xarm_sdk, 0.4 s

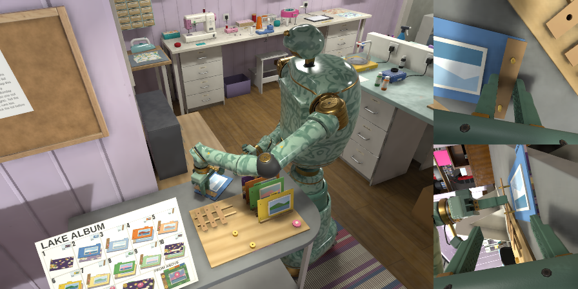R 408 90 57, 86 47 -18, -12 -15 -98, 64. L 561 185 34, -1 -1 -100, 64 76 -1, 21. Base. Camera 566 1094 936, -7 -81 -59, -99 13 -7
right.set_servo_cartesian([407.6, 90.1, 56.6, -100.5, -4.2, -60.8])
right.set_gripper_position(498)
left.set_servo_cartesian([560.6, 184.6, 34.3, -179.5, 0.1, 139.8])
left.set_gripper_position(162)
base.move(0.0, 0.0, 0.0)

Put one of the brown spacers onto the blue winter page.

left.set_servo_cartesian([561.3, 185.0, 24.4, -179.5, 0.1, 139.9])
left.set_gripper_position(0)
base.move(0.1, -0.1, 0.0)
